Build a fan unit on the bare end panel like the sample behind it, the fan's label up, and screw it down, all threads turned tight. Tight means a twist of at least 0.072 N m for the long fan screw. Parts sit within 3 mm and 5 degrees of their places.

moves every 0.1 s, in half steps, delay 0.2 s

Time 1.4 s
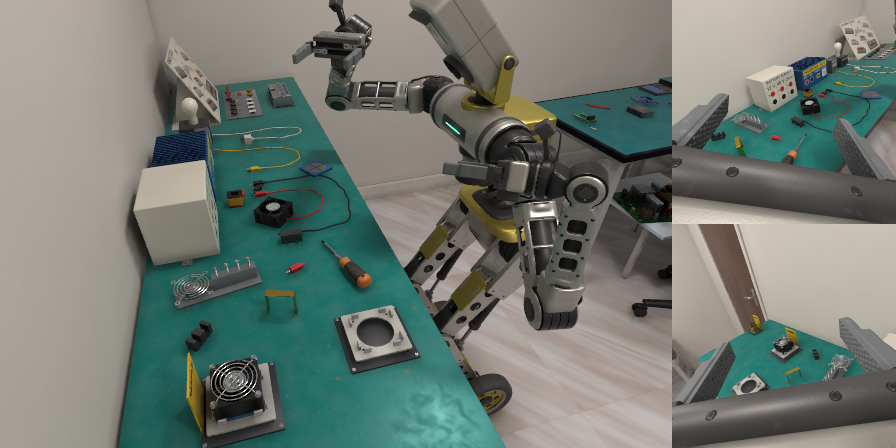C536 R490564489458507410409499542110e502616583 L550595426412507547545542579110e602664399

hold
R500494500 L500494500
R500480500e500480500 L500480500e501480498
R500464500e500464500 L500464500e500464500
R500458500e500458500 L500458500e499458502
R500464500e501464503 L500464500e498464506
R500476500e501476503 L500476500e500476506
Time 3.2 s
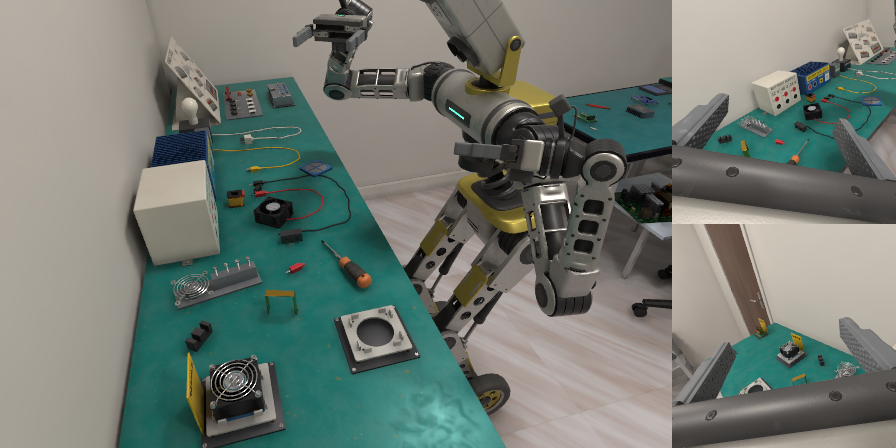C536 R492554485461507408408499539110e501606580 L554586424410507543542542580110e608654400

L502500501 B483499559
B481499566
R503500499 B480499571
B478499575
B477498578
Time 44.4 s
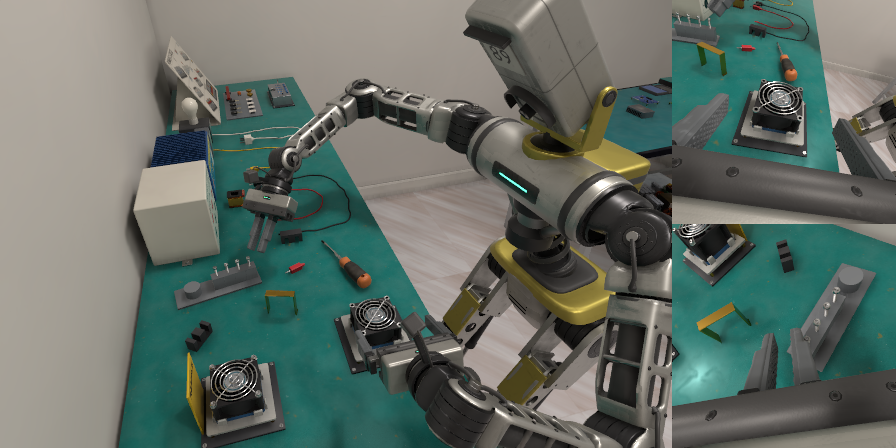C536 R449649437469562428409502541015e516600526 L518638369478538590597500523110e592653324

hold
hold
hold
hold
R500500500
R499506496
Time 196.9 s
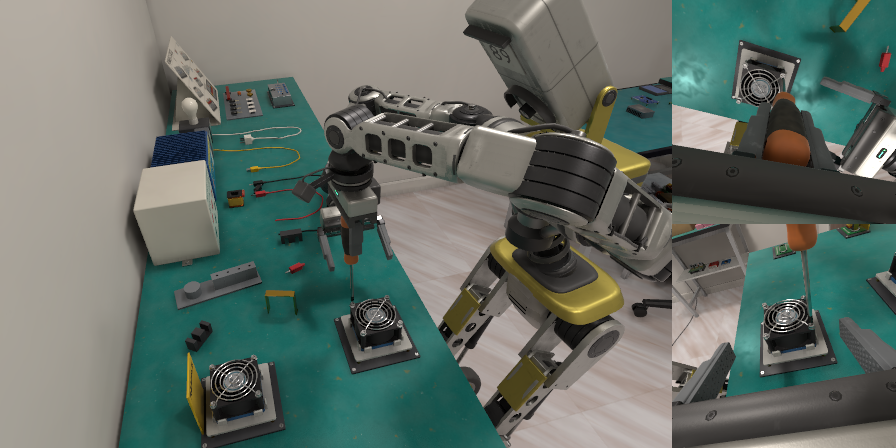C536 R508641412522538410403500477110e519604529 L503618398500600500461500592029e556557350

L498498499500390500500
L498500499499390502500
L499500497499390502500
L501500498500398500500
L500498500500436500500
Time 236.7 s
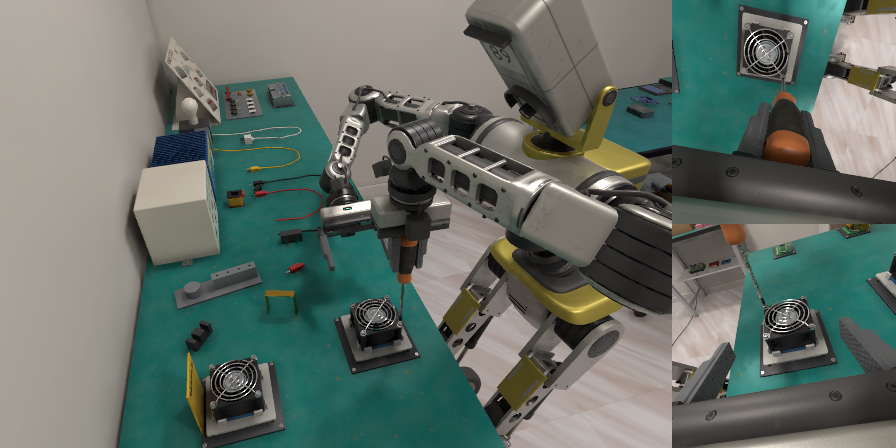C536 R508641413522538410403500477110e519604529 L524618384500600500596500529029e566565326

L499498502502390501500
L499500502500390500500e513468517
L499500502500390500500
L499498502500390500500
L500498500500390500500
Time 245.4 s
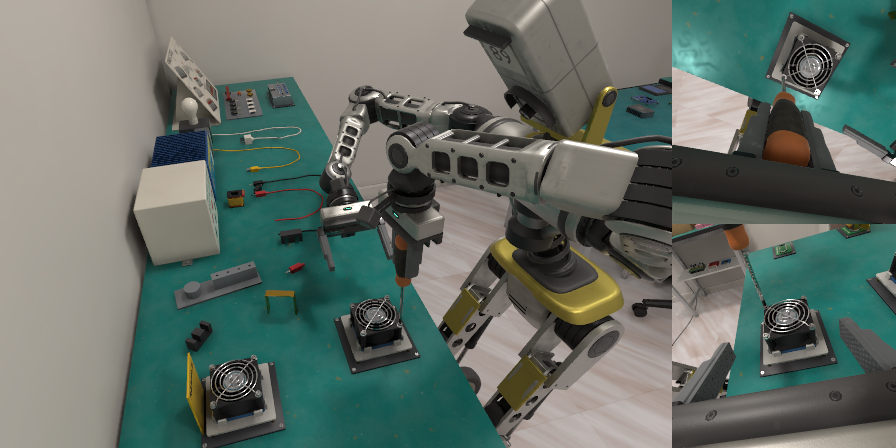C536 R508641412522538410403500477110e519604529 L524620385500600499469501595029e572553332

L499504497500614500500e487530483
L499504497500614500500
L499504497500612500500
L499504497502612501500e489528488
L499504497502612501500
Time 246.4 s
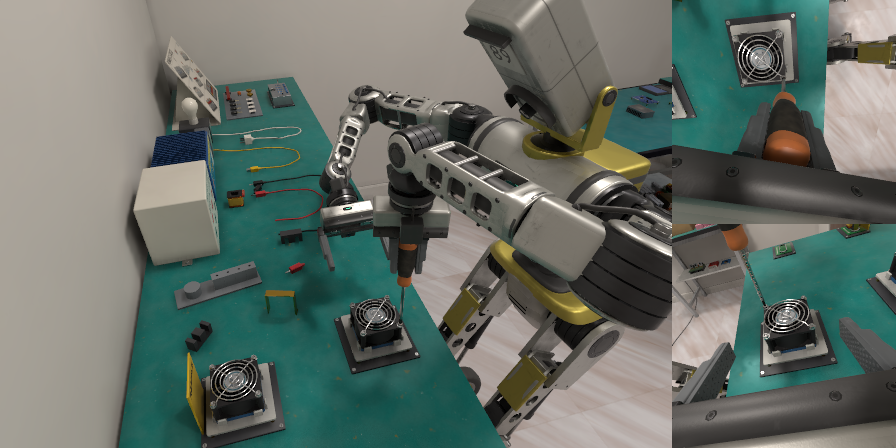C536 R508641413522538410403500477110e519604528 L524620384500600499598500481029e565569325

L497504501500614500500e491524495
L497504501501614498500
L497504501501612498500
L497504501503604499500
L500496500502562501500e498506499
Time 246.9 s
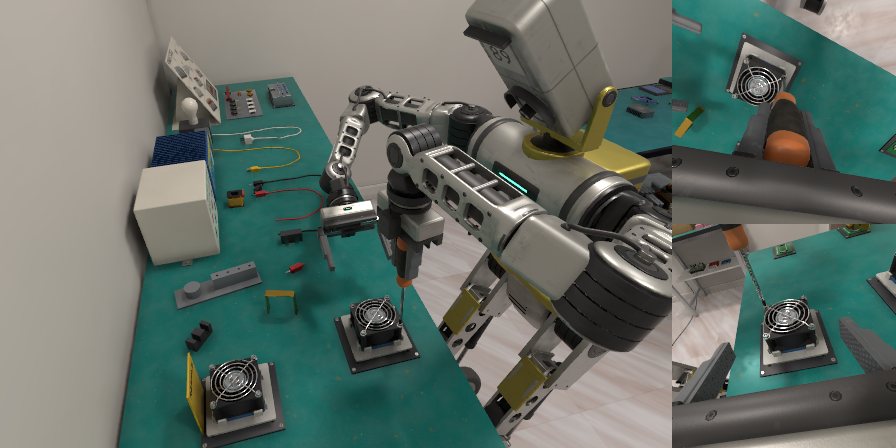C536 R508641413522538410403500477110e519604529 L523620384500600499533499406029e562575324

L500488500502508501500
L500488500500450500500
L501496498500410500500
L503500499500394500500
L503498499500390500500e512474502
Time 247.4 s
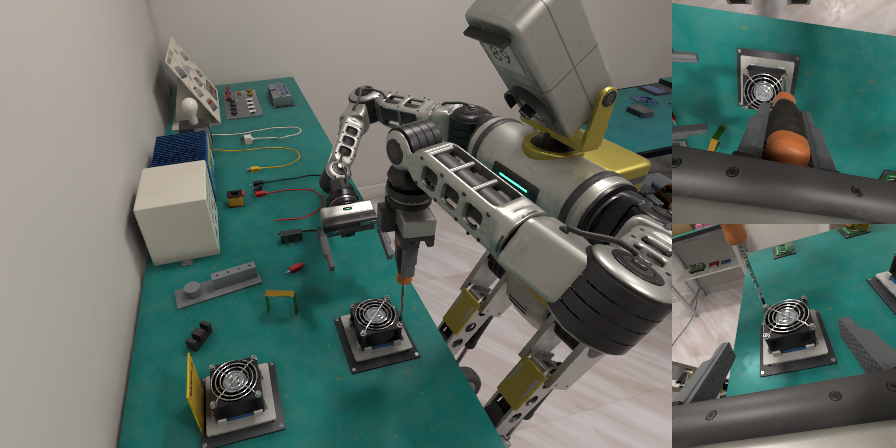C536 R508641412522538410403500477110e519604529 L523618384500600500522500403029e561576324

L502498501500390500500
L502498501501390503500
L502500501500390500500e513474504
L502500501500390500500
L499500502500390500500
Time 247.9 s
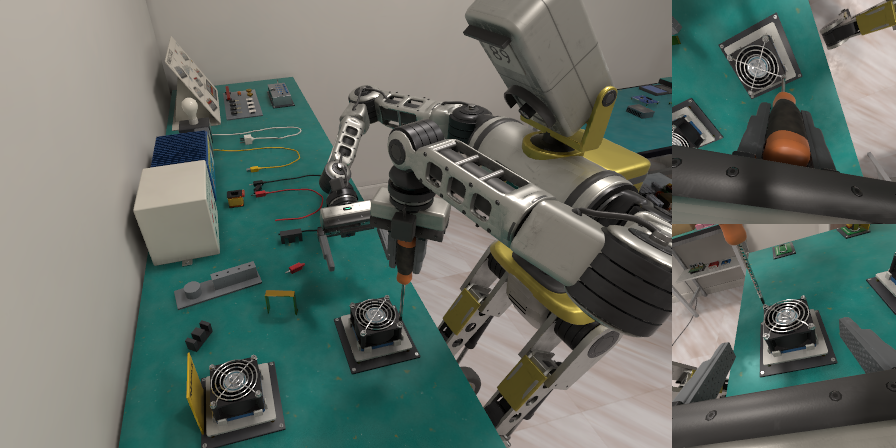C536 R508641412522538410403500477110e519604529 L524618384500600500595500468029e564570324

L499500502500390500500e512472508
L499500502500390500500
L501498503499390502500
L502500501499390502500
L500500500500390500500e516468516
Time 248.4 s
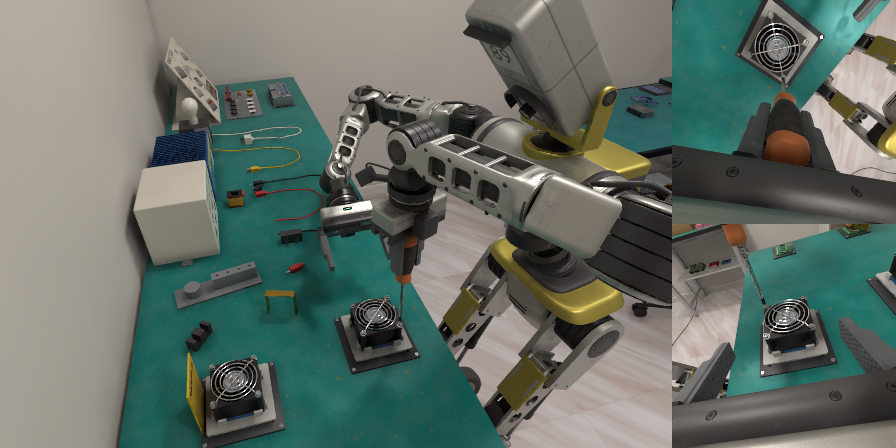C536 R508641412522538410403500477110e519604528 L524618384500600500576500565029e567563327

L499500502500390500500
L499498502500390500500
L500498500500392500500
L498500499500390500500
L497500501499390502500e517466527
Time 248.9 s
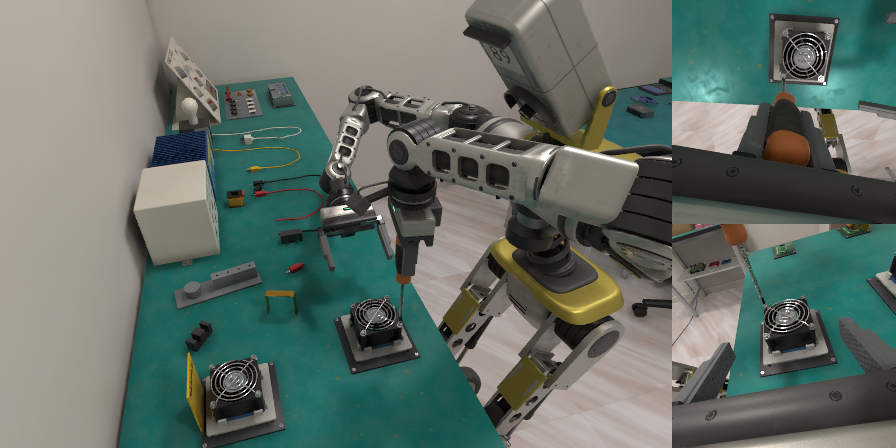C536 R508641412522538410403500477110e519604529 L524618384500600500484500599029e571555330

L497498501499390502500
L498498499500390500500
L499500497500390500500
L498500499500390500500e518466535
L500498500500398500500
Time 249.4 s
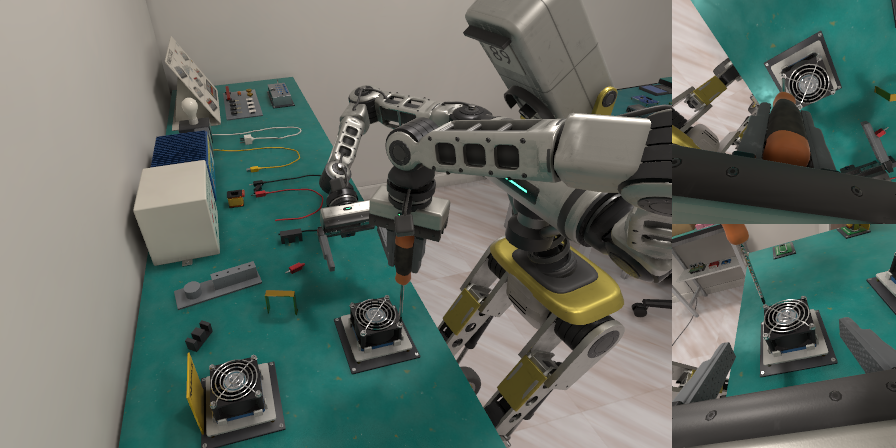C536 R508641412522538410403500477110e519604529 L523618384500600500407500537029e575547337

L500498500500436500500
hold
hold
L500500500500500500500
hold
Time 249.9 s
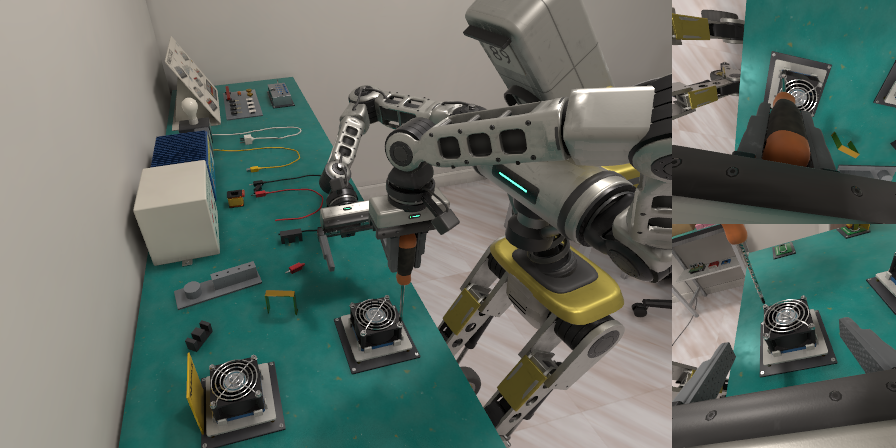C536 R508641412522538410403500477110e519604529 L523618384500600500402500478029e578541343

hold
L500508500
L500516500500506500500
L500512500500542500500
L500506500500584500500
L500504500500604500500
L502504501500606500500
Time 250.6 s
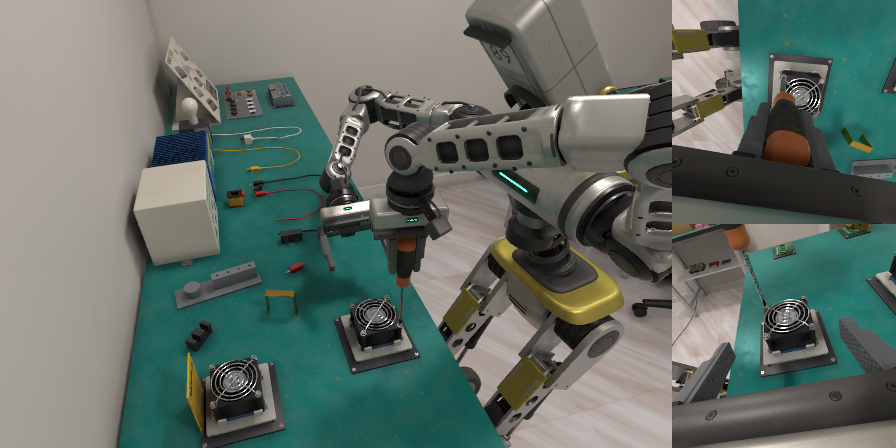C536 R508641413522538410403500477110e519604529 L523620385500600500400500500029e577543342

L502504501500606500500
L501506498500606500500e487530475
L501506498502606501500
L501506498500606500500
L500506500500608500500
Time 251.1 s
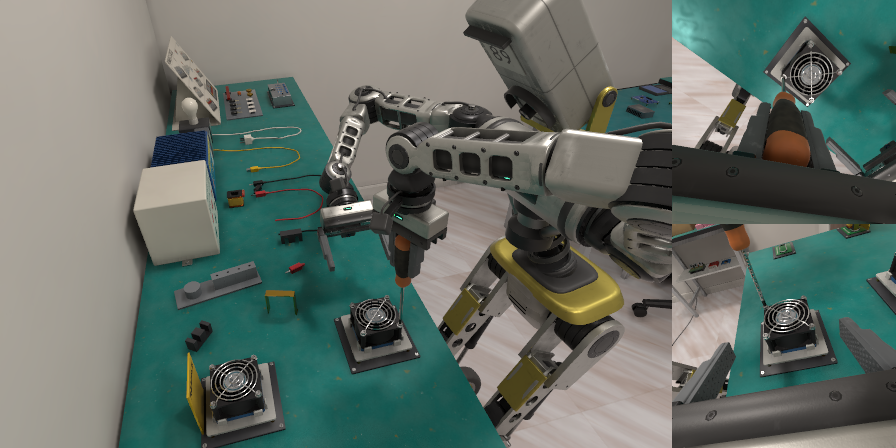C536 R508641413522538410403500477110e519604529 L524620385500600500444500583029e573551334

L501506498500608500500e487528481
L501506498502606501500
L501506498502606501500
L499506497500608500500
L498506499500608500500e487528487
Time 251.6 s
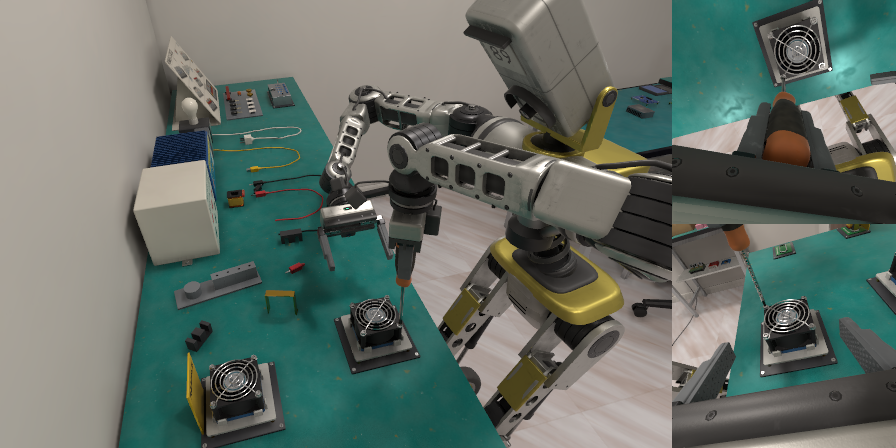C536 R508641413522538410403500477110e519604529 L524620384500600500537500593029e569558329

L498506499502606501500
L498506499502606501500
L498506499502606501500e490526491
L498506499502606501500
L498506499502606501500
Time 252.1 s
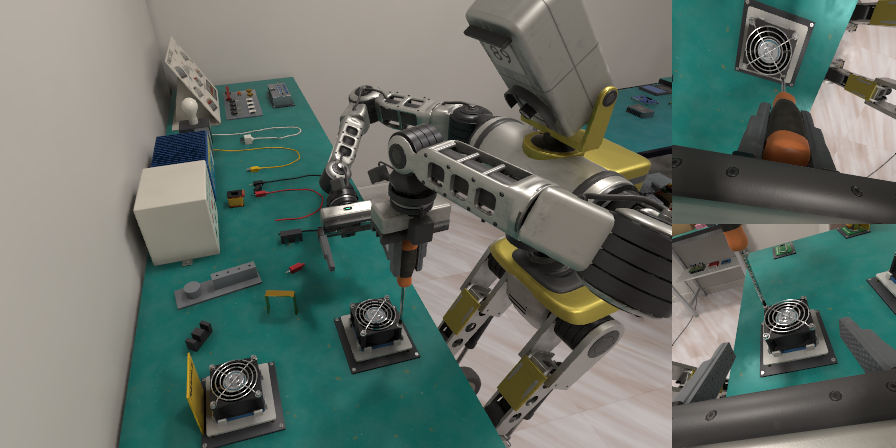C536 R508641412522538410403500477110e519604529 L524620384500600499598500520029e566566325

L498506499500602500500
L497506501500580500500e493518496
L497506501500554500500
L497506501502528501500
hold
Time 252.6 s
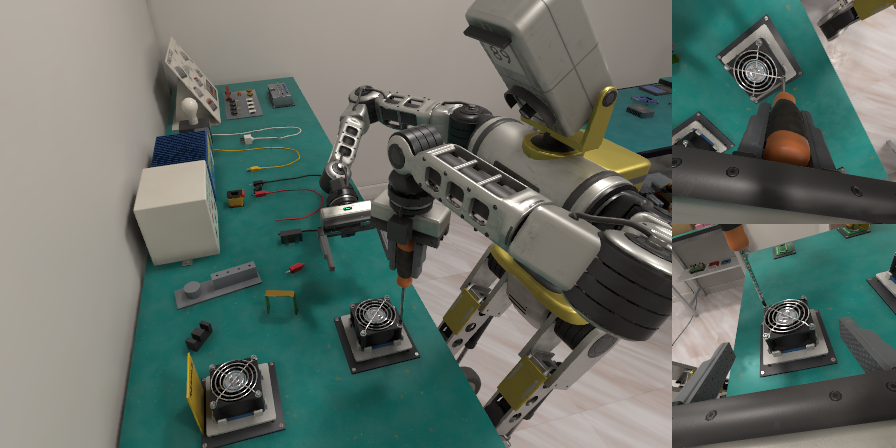C536 R508641412522538410403500477110e519604529 L524620384500600499581500441029e564572324

L500506500502504501500
hold
R498498499500500500460 L499502502
R494484504496498499460 L499478502500496500500
R491462510492496497460 L499450502500488500500
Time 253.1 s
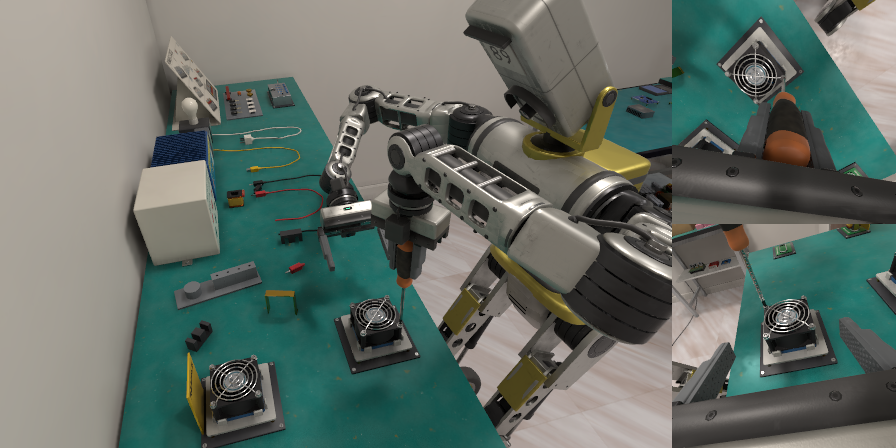C536 R508641412522538410403500477110e519604529 L524620383500600500577500436029e564572324

R487434515488494498481 L499440502502490501500
R485412512486490498500 L497456501506498502500
R489406490485488495500 L492478504516502508500
R498410468483488494500e474486477 L487494508527502513500
R504430463487492496500 L484506510533504515500
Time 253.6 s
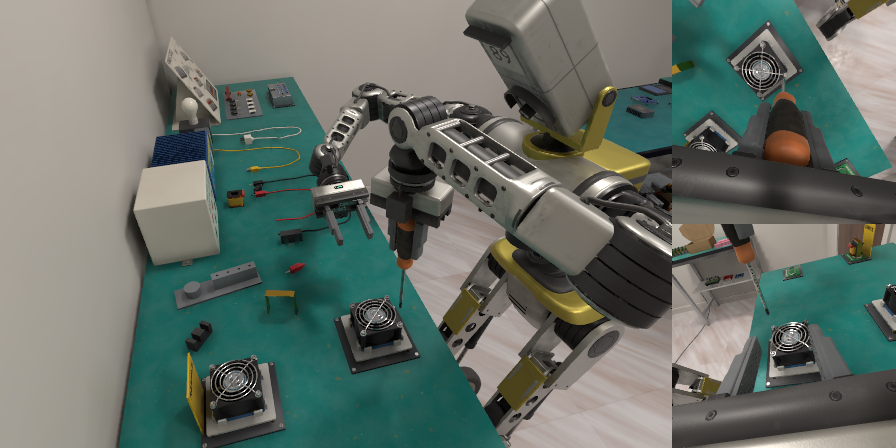C536 R505625415528529408404500471051e520603530 L523609384499600503580503440029e565569325

R502454473491494497500 L484508511533506515500e525534462
R502478486 L483506513533504515500e524534466
L483506513535504516500e524542466
L484506511535506516500e526546466
L484504511535506516500
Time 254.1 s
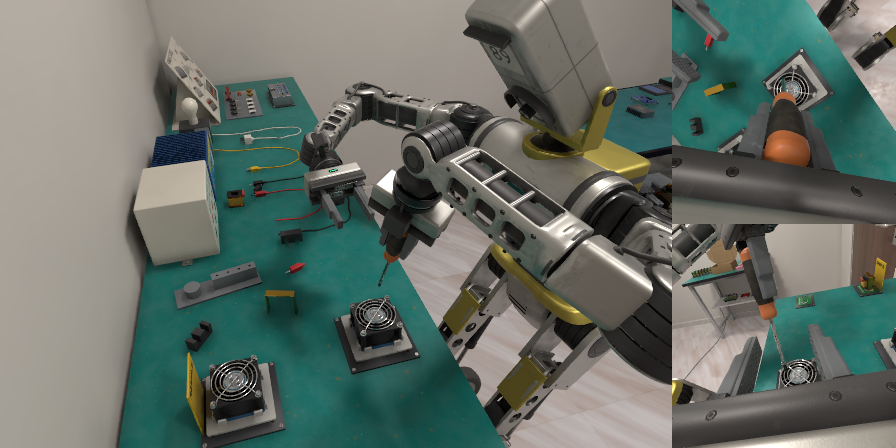C536 R505611408534520408406500465051e515600525 L519610387485593533575532442029e570577316

L484504511533504515500
L485504512533504515500
L486504510535504516500
L484502510535504516500
L487502508533504515500
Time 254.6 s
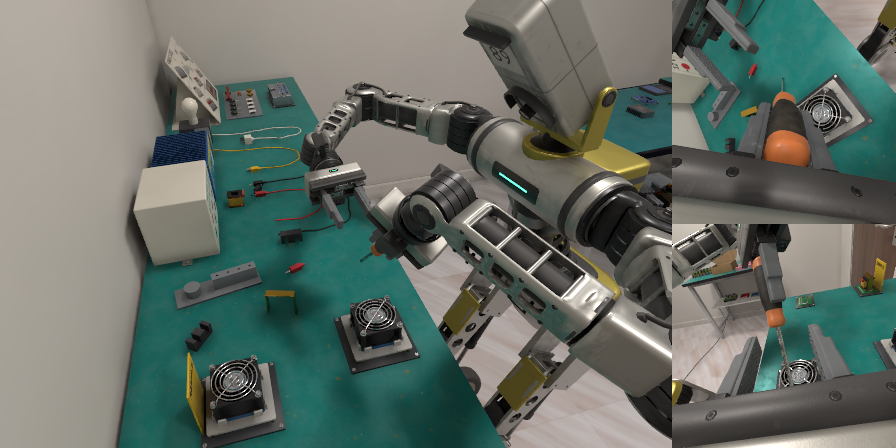C536 R505611408534520408406500465051e515601525 L515612390476577559567557452029e577589308

L489500509531504514500
L489500507524504510500
L492502504516502508500
L496500501509500503500
L500500500
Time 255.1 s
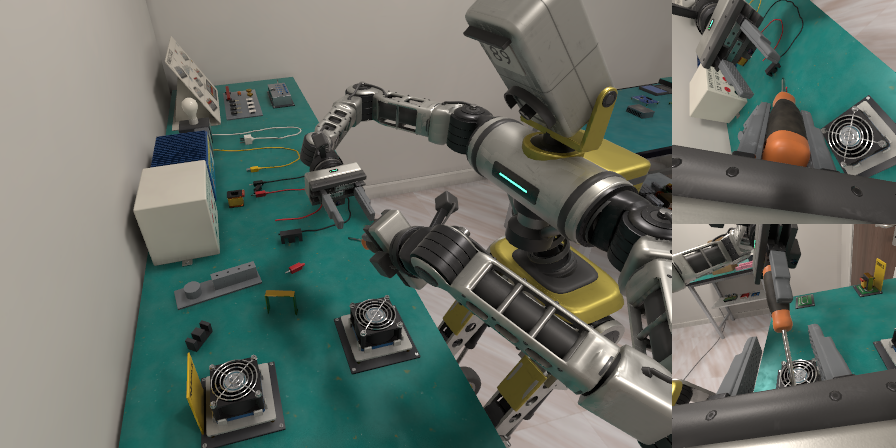C536 R505611408534520408406500465051e515601525 L511612392470552580556577470029e582602305

hold
hold
R504510489500500500480
R510522476
R512528470
R511524474502500501500
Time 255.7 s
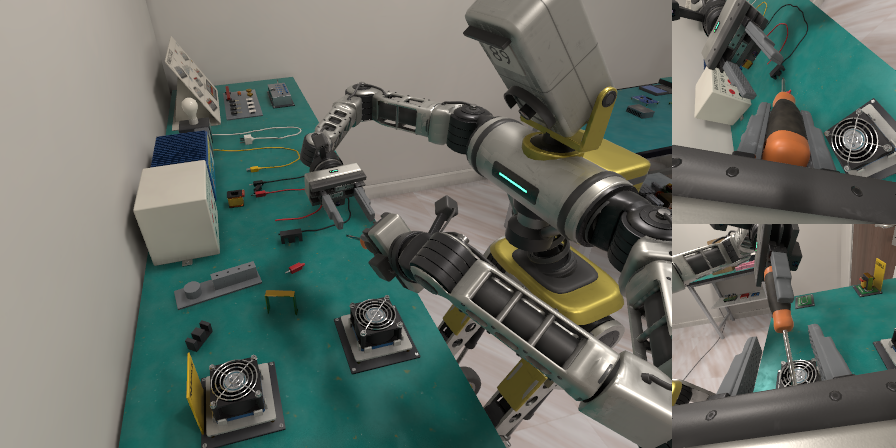C536 R505612408534520408406500465051e515601524 L511612392469550581556579473029e582604305

R505514485
hold
hold
R500500500500500500470
hold
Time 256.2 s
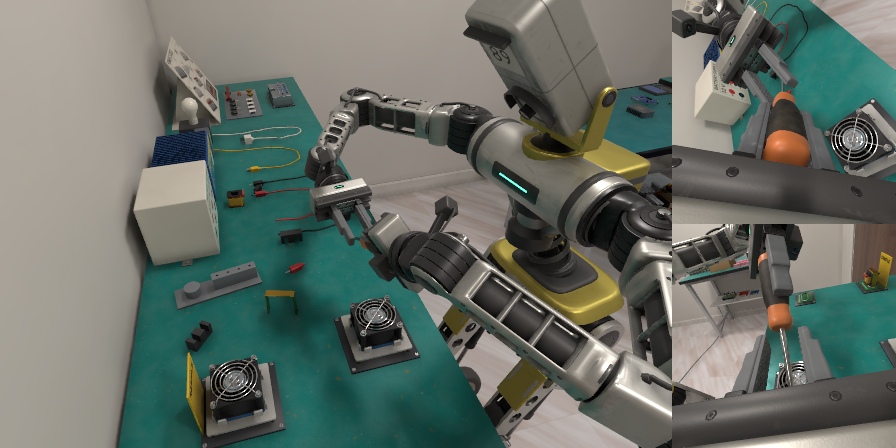C536 R508617402534520408406500465031e512603521 L511612392469550581556578473029e582604305

hold
hold
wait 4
L500500500500502500531
hold
hold
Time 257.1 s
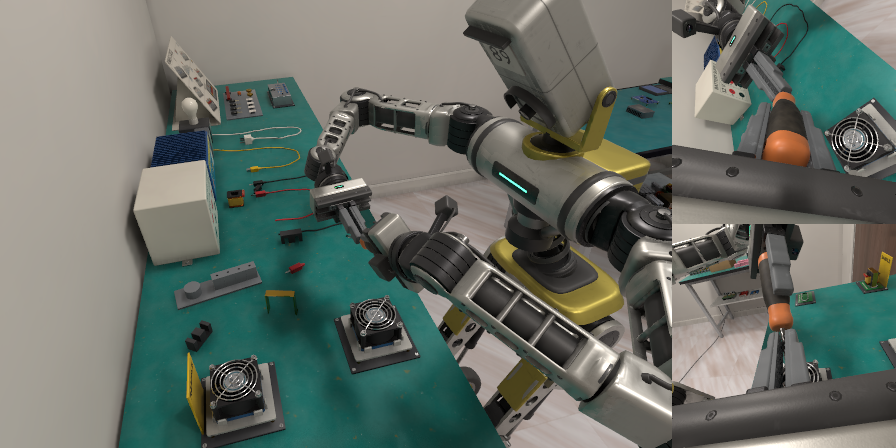C536 R508617402534520408406500465005e512603521 L511612392469550581556579473029e582604305

hold
hold
hold
R497504509 L502496494
R492514523 L508488484
R486528544502498501500 L514478465
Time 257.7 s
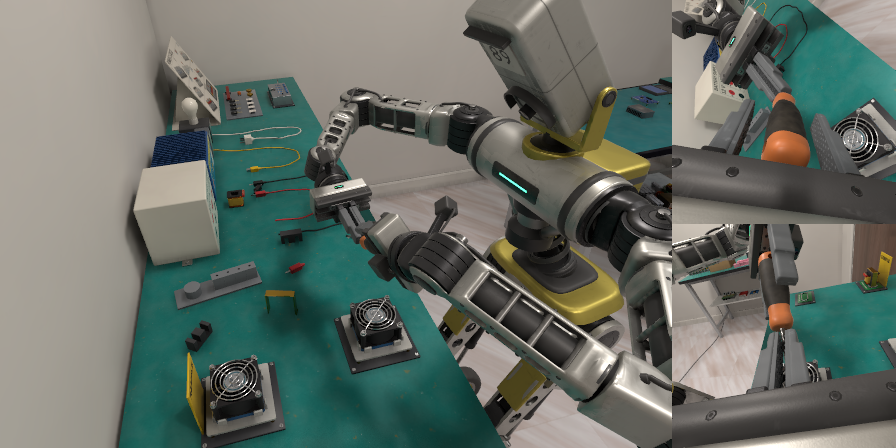C536 R508617402534521408406500465005e512603521 L511612392470550581555578472060e582604305

R481544565507496504500 L523466444e544484483
R479560582516494508500 L530462430
R482570587523490512500 L540464425
R484574587527488513500 L544472424500500500500
R483574589527488513500e520488521 L547478427
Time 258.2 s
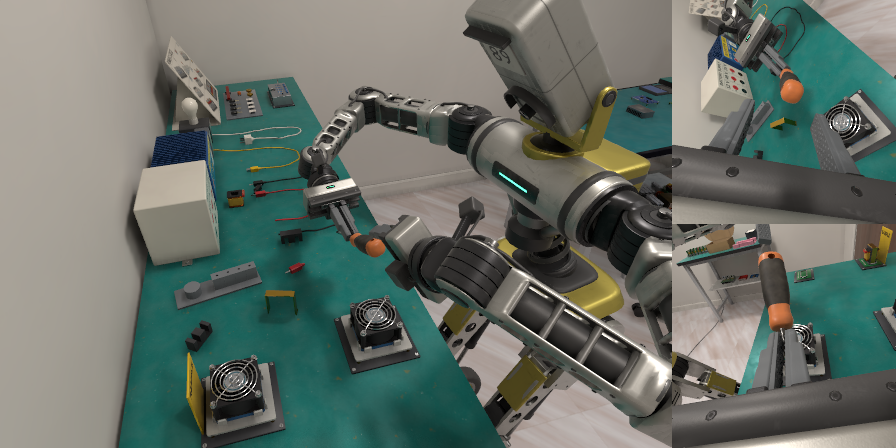C536 R503629418536529412408499462005e518604528 L517604379470550581555579472060e591601301

R483572591527488513500e521490520 L543484439
R481572590527490513500 L532490456
R484580579525490513500 L516496476
R489586559520492509500 L507498492
R492580535511496504500
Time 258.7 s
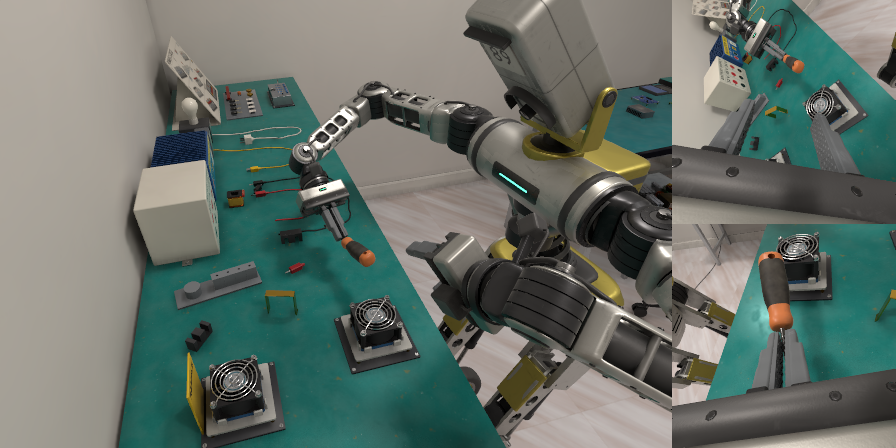C536 R498649443539555426412499452005e525603534 L527600363469550581555579473060e607601299

R498562514506498502500
R499538502
R499516497
hold
hold
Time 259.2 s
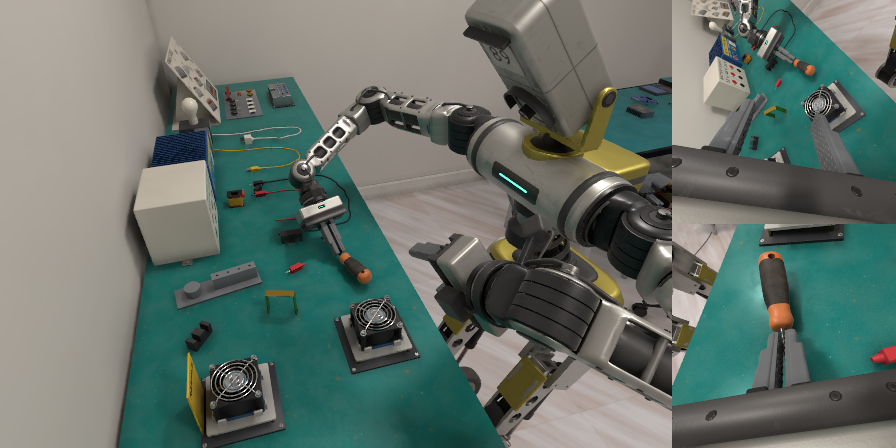C536 R497665449540562432414500449005e524606534 L528600362470550581555579472060e608601299

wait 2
R500504500
R500512500
R500516500
R500514500
R500508500
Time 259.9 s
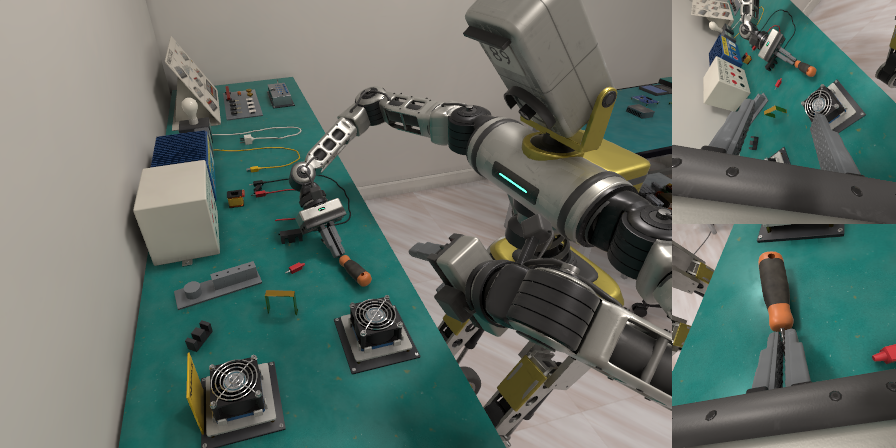C536 R497667449540562432414500449005e524607533 L528600362470550581555579472060e608601299

R500504500500500500525
hold
hold
L500500500
hold
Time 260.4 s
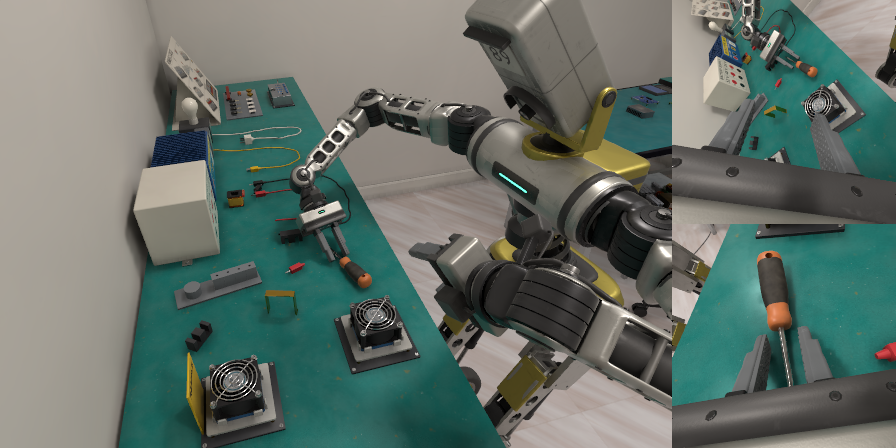C536 R497668449540561432414500449030e523607533 L528600362470550581555579472060e608601299

hold
R500488500
R500470500
R499448504
R496432507500500500540
R489424520500500500540
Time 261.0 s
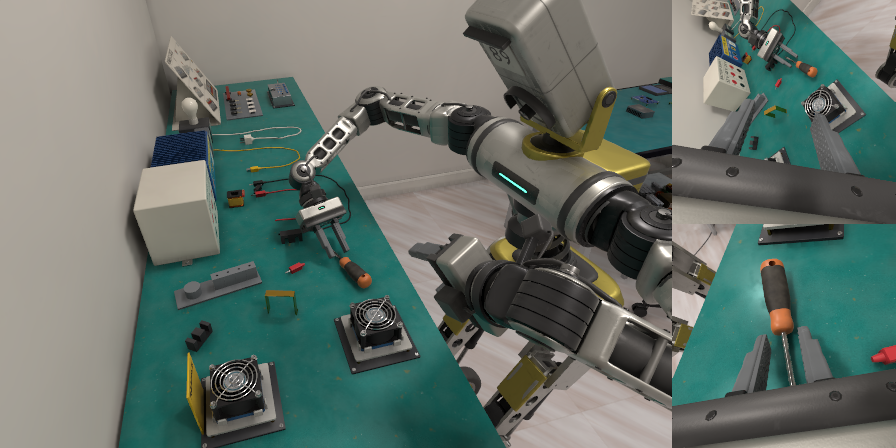C536 R497664449540561432414500449030e524607533 L528600362470550581555579472060e608601299

R484422530500500500533
R480428535e513482513
R480436535e508484509
R483452526e505490504
R488470517e503494499
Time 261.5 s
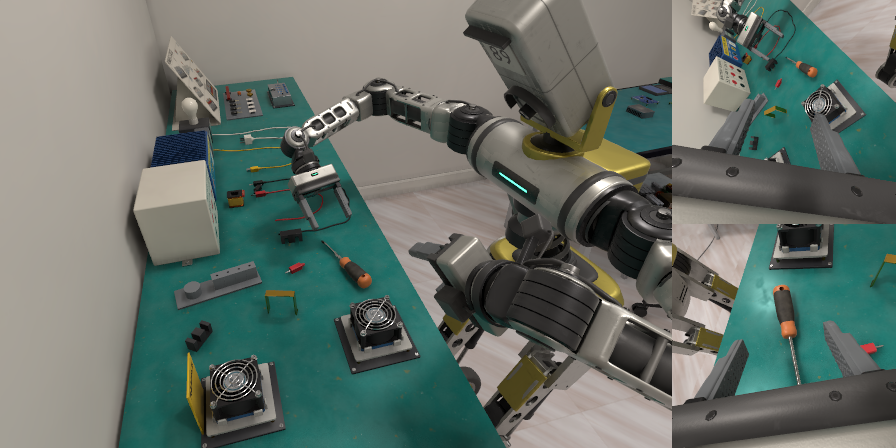C536 R493644456539562432414500450080e528602537 L528599362470550581555579472060e608601299

R495486509e500496500
hold
R500500500
hold
hold
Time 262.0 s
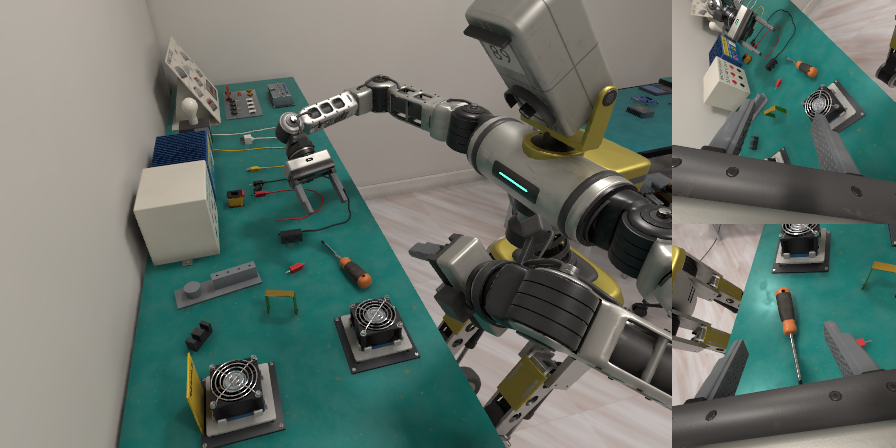C536 R491638459540562432414500449080e529600538 L528600362470550581555579472060e608601299

hold
hold
hold
hold
hold
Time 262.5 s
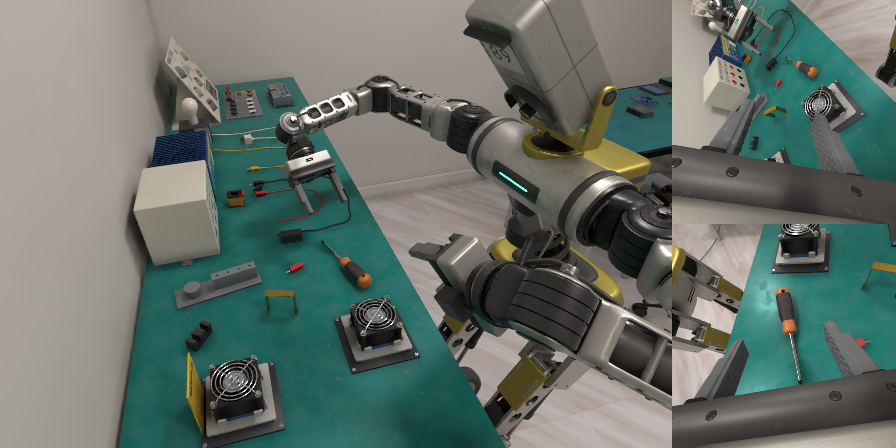C536 R491638459540562432414500449080e529600538 L528600362470550581555579472060e608601299

done
